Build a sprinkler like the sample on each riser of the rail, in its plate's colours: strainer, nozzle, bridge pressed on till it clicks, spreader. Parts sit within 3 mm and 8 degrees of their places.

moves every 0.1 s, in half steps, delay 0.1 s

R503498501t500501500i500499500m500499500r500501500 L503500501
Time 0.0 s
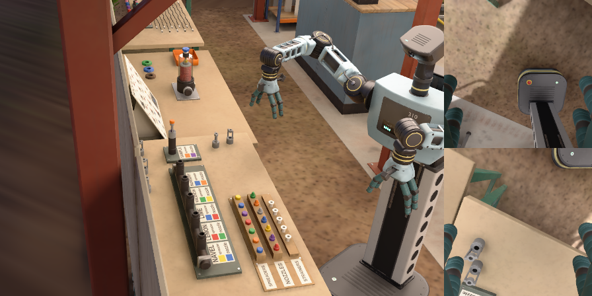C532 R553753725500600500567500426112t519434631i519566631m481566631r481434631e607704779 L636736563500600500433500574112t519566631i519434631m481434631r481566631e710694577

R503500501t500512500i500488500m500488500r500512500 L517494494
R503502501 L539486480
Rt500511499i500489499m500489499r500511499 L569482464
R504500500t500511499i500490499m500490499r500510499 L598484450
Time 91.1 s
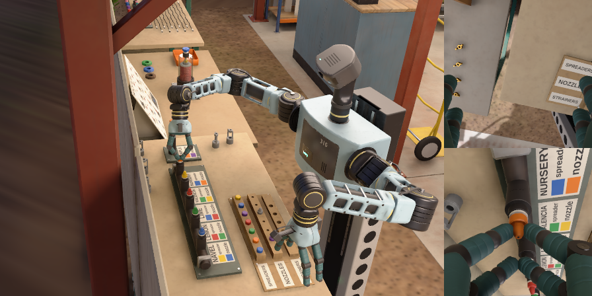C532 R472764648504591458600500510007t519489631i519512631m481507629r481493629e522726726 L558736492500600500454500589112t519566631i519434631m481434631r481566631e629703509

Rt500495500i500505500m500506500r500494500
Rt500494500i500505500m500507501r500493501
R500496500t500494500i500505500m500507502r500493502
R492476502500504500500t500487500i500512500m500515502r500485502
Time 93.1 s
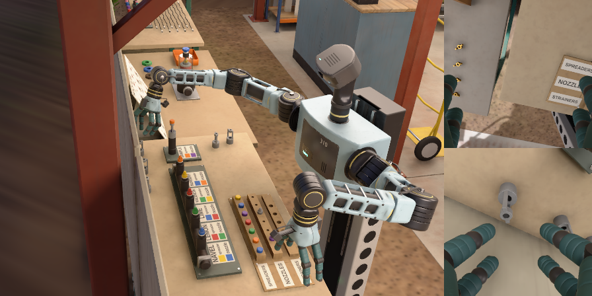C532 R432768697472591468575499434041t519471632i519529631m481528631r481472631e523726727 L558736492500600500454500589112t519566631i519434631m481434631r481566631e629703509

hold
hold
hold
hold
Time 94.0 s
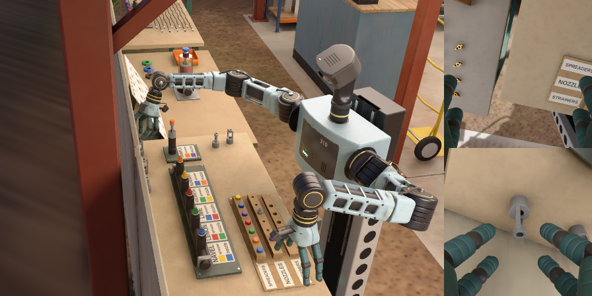C532 R430773699471591470571500430041t519471632i519529631m481528631r481472631e523727727 L558736492500600500454500589112t519566631i519434631m481434631r481566631e629703509

hold
R495514491
R486530482
R480550474e478506475
R479558473
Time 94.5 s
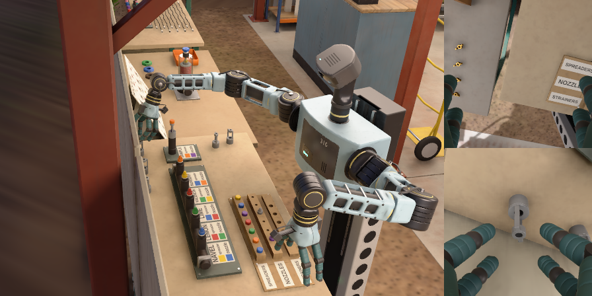C532 R430775698471591470571500430041t519471632i519529631m481528631r481472631e522728726 L558736492500600500454500589112t519566631i519434631m481434631r481566631e629703509

R485558479
R491552487
R496546493
R499536498
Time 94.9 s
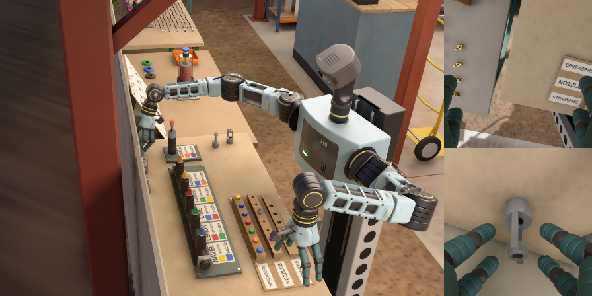C532 R426786694471591470571500430041t519471632i519529631m481528631r481472631e518730722 L558736492500600500454500589112t519566631i519434631m481434631r481566631e629703509

R502524499
hold
hold
Rt500507500i500493500m500494500r500506500
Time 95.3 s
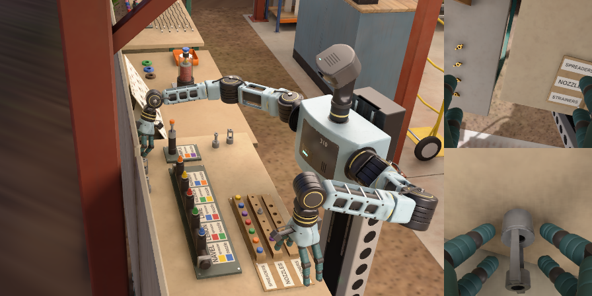C532 R426791694471591470571500430041t519471632i519529631m481528631r481472631e518731721 L558736492500600500454500589112t519566631i519434631m481434631r481566631e629703509

Rt500506499i500493499m500494499r500506499
Rt500519493i500471489m500472490r500528490
Rt500506500i500494500m500495500r500505500
Rt500498501i500503501m500499502r500501502
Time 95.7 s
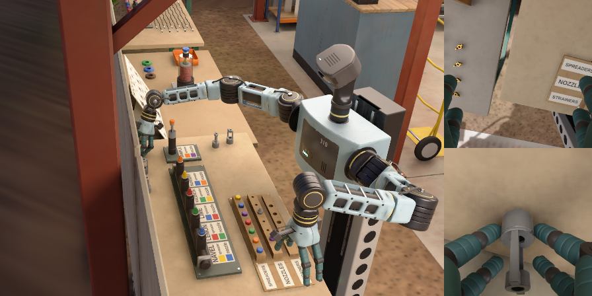C532 R426791694471591470571500430025t519479630i519520630m481519629r481481629e518731721 L558736492500600500454500589112t519566631i519434631m481434631r481566631e629703509

Rt500511497i500481493m500490497r500510497
Rt500528485i500458473m500465476r500535476
Rt500538475i500449455m500455458r500545458
R503494501m500464465r500536465
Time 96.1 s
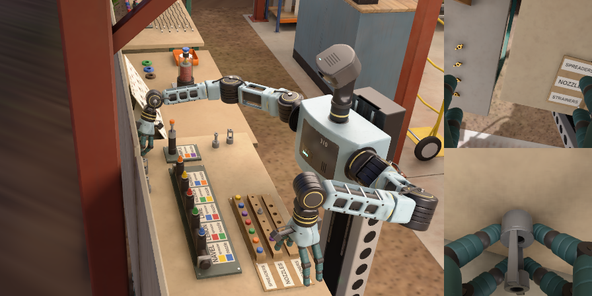C532 R426791694471591470571500430023t519480630i519519630m481505626r481495626e518731721 L558736492500600500454500589112t519566631i519434631m481434631r481566631e629703509

R502474499500498500500t500536476i500448452m500464464r500536464
R505448497500494500500t500536476i500448451m500464463r500536463
R511416490500486500500
R522396482500476500500
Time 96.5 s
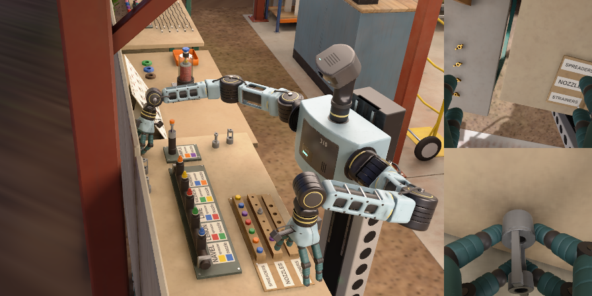C532 R426787694471591470572500431021t519482629i519519630m481504625r481496625e518730721 L558736492500600500454500589112t519566631i519434631m481434631r481566631e629703509

R537390463498466501500
R554398447500460500500
R569416433500456500500
R580432423500454500500
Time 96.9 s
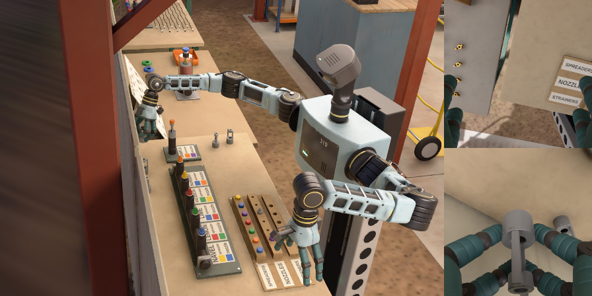C532 R431770689476591465582500443021t519482629i519519630m481504625r481496625e519726723 L558736492500600500454500589112t519566631i519434631m481434631r481566631e629703509

R584448418500454500500
R588456417499454498500
R589464416499452498500
R592468412499452498500
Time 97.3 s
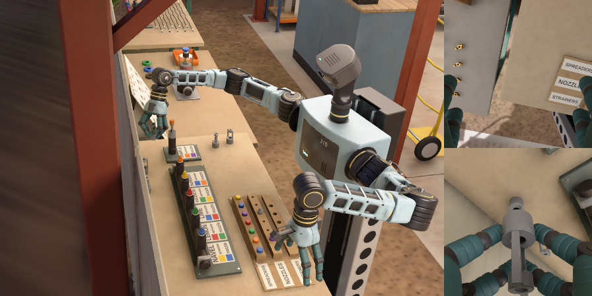C532 R444760675485591461594501467021t519482629i519519630m481504625r481496625e522725726 L558736492500600500454500589112t519566631i519434631m481434631r481566631e629703509

R593474409499454498500
R595478409499456498500
R592486412499460498500
R585494420499466498500e493496490
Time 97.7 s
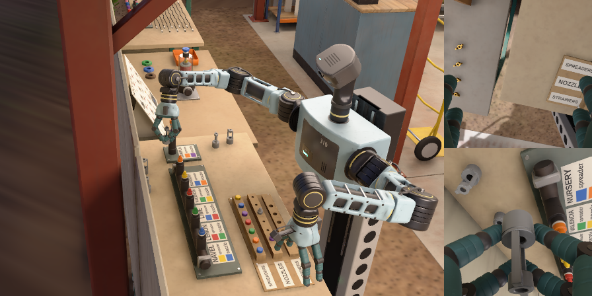C532 R459755660496591459600501492021t519482629i519519630m481504625r481496625e522724726 L558736492500600500454500589112t519566631i519434631m481434631r481566631e629703509

R564510440499476498500e494498492
R542520463497486499500e496502497
R522522482e499504498
Ri500448450e499502498
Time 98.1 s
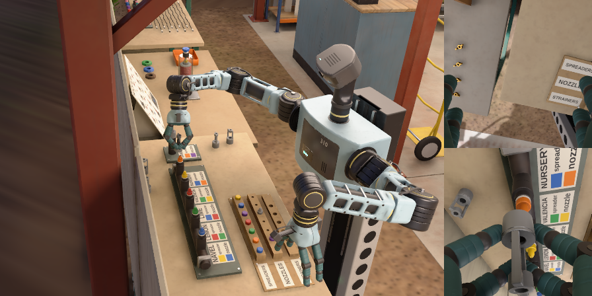C532 R471756649503591459600501508021t519482629i519519630m481504625r481496625e521724725 L558736492500600500454500589112t519566631i519434631m481434631r481566631e629703509

R504504500499498498500
hold
hold
R501498497501504497500
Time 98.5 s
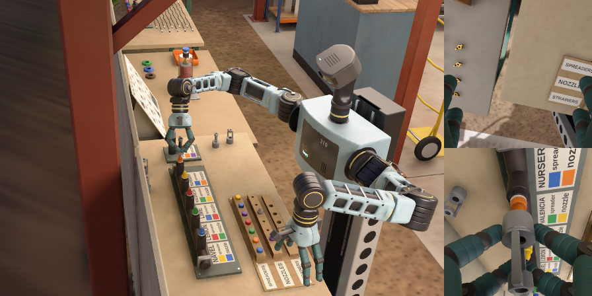C532 R472758648504591458600500510021t519482629i519519630m481504625r481496625e521724725 L558736492500600500454500589112t519566631i519434631m481434631r481566631e629703509

R502500495504508494500
R503510496
R502520499
R503530501
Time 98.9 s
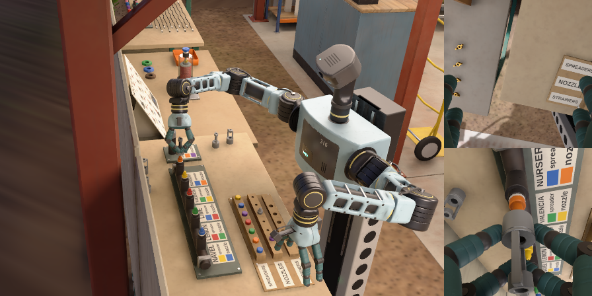C532 R472758647505591459600497507021t519482629i519519630m481504625r481496625e520724724 L558736492500600500454500589112t519566631i519434631m481434631r481566631e629703509

R503532501
R503532501
R501530502
R501530502
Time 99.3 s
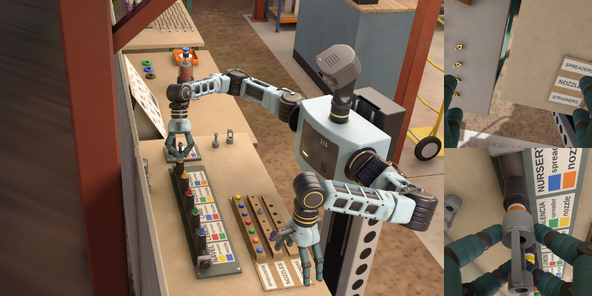C532 R472763647505591459600497506021t519482629i519519630m481504625r481496625e521725725 L558736492500600500454500589112t519566631i519434631m481434631r481566631e629703509

R503528501
R503528501
R503528501
R503530501
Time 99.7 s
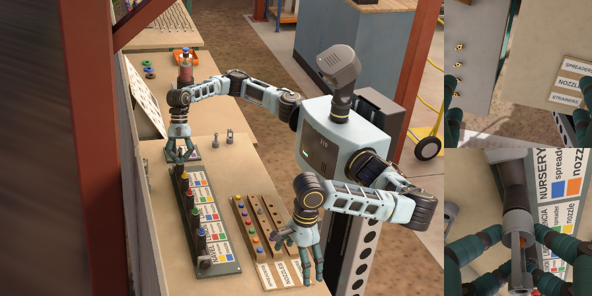C532 R472768647505591459600497506021t519482629i519519630m481504625r481496625e521726725 L558736492500600500454500589112t519566631i519434631m481434631r481566631e629703509

R502536499
Rt500537476i500449452
hold
R500530500
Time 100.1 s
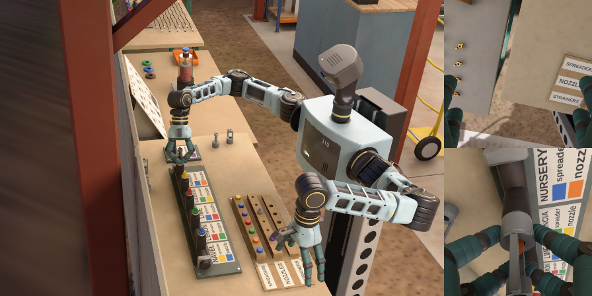C532 R472769647504591460600498506021t518481628i519518630m481504625r481496625e521727725 L559736492500600500454500589112t519566631i519434631m481434631r481566631e629703509

hold
hold
R502516499
R502504499
R502496499
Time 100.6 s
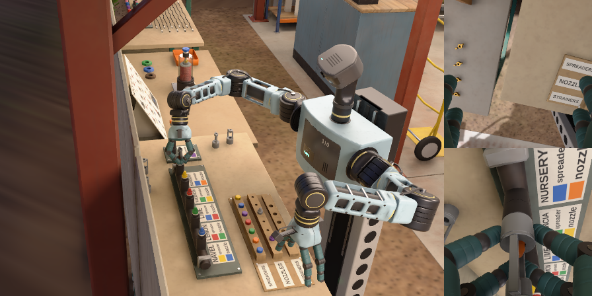C532 R472770647504592460600498506021t518481628i519518630m481504625r481496625e521727725 L559736492500600500454500589112t519566631i519434631m481434631r481566631e629703509

R502490499
R502490499
hold
hold
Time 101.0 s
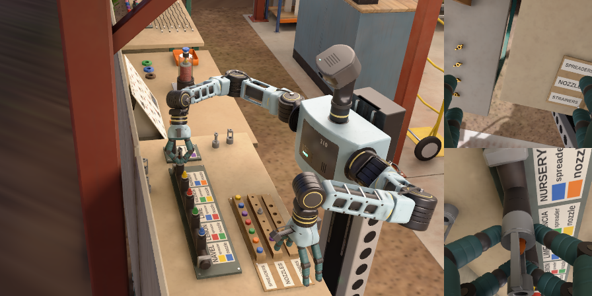C532 R472769647506591460600497506021t518481628i519519630m481504625r481496625e521727725 L558736492500600500454500589112t519566631i519434631m481434631r481566631e629703509

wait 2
R502494499t500520491i500467481m500478484r500522484
R502496499t499500500i500499500m500500501r500500501
Rt500498500i500502500m500502500r500498500
Rt500496500i500503500m500504500r500496500
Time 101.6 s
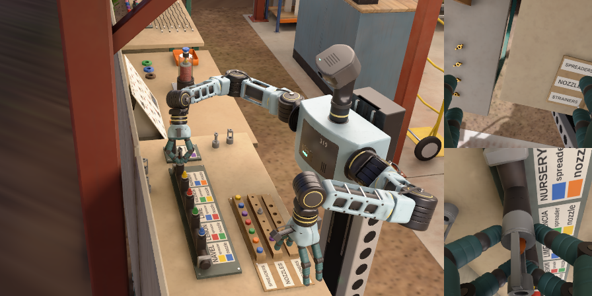C532 R472769647506591459600497506023t518480628i519520630m481505626r481495626e521727725 L558736492500600500454500589112t519566631i519434631m481434631r481566631e629703509

Rt500493501i500506500m500513502r500487502
R502496504t500490502i500507500m500516504r500484504
R502476517500500504500t500495502i500505500m500515504r500485504
R503450532499502507500t501499501m500511502r500489502
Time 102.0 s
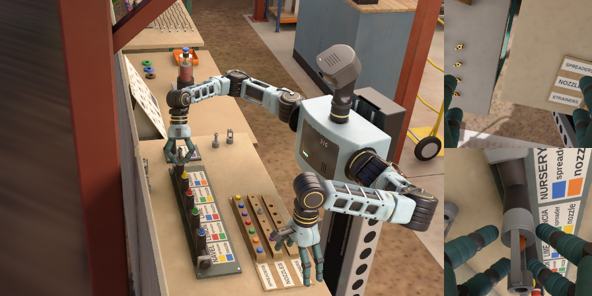C532 R472768647505591459600497506037t518473629i519526631m481516628r481484628e521726725 L558736492500600500454500589112t519566631i519434631m481434631r481566631e629703509

R503426550501504506500m500507501r500493501
R510416567502506504500t500501501
R522432586503510501500m500503501r500497501
R537456602504514500500
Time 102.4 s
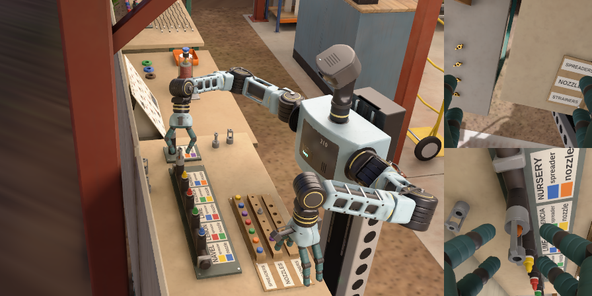C532 R472758654501591459600500504040t519471631i519528631m481527630r481473630e525725729 L558736492500600500454500589112t519566631i519434631m481434631r481566631e629703509

R550482614506520499500
R556498617508522498500
R560510617508526498500
R561518615510526497500e605506547
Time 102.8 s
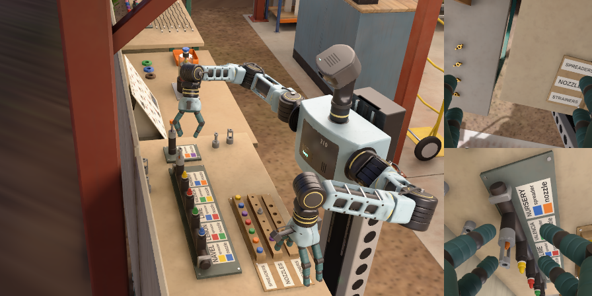C532 R479753672497592462600501494040t518472631i519528631m481528631r481471631e539724739 L558736492500600500454500589112t519566631i519434631m481434631r481566631e629703509

R561524615510526497500e610510538
R560526613509526495500e609512529
R560530613509526495500e610510522
R562532612509526495500e610506513
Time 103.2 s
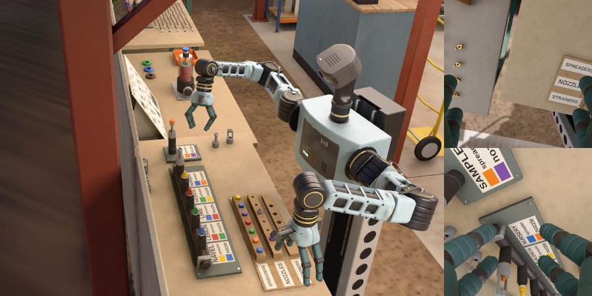C532 R489756692492594467598501479040t518472631i519528631m481529631r481471631e558725746 L558736492500600500454500589112t519566631i519434631m481434631r481566631e629703509

R561534610509526495500e607504506
R560538608509524495500e603504499
R556544600507522496500e590508492 Le497502499
R548552585505518497500
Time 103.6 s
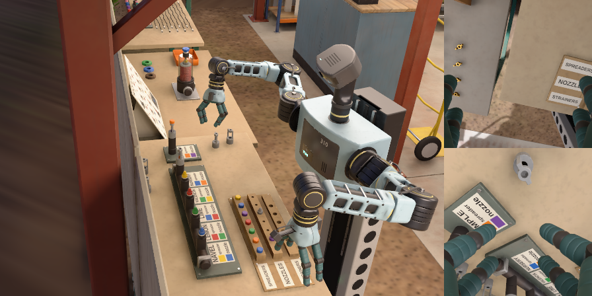C532 R499762711489596473593500464040t518472631i519528631m481529631r481471631e576726747 L558736492500600500454500589112t519566631i519434631m481434631r481566631e629703509

R530556554505512497500
R514556522504508498500
R504538503
R501520497
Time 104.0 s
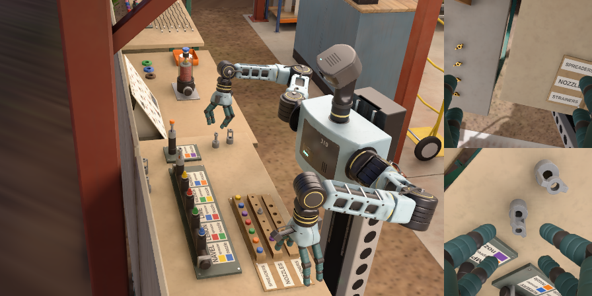C532 R505771722489596476590500456040t518472631i519528631m481529631r481471631e586727746 L558736492500600500454500589112t519566631i519434631m481434631r481566631e629704509

hold
hold
hold
R497514490
R493532481
